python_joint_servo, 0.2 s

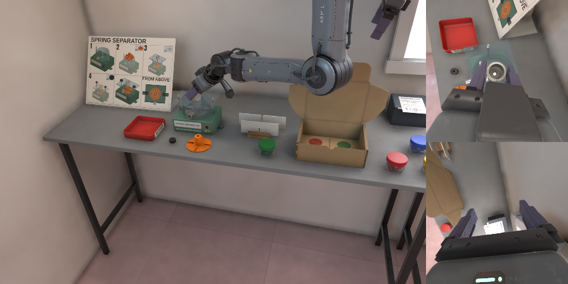R joints -10 12 -38 141 5 -106 150, 304 -57 335, 28 19 -94, 89 -43 17, 94. L joints -14 -5 37 100 2 -40 7, 366 559 139, 51 50 -70, 70 -72 0, 46. Torso joints 620. Base. Camera -763 559 697, 82 -4 -57, -9 -99 -7
right.servo_j([-0.178, 0.204, -0.657, 2.454, 0.082, -1.843, 2.612])
right.gripper.move(0.094)
left.servo_j([-0.252, -0.089, 0.644, 1.738, 0.043, -0.698, 0.117])
left.gripper.move(0.046)
torso.move(0.620)
base.move(0.000, 0.000, 0.000)

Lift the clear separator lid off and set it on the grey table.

left.gripper.move(0.032)
